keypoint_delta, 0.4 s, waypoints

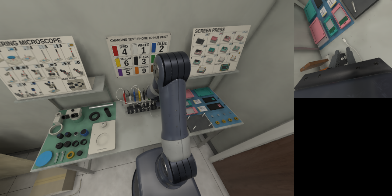R 152 627 501, 56 79 23, -3 30 -95, 23. Base. Head -12 48. Camera 762, 0 74 67, 100 0 0

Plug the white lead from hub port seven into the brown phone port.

R501590483525456528554445530 B500500500 E500500
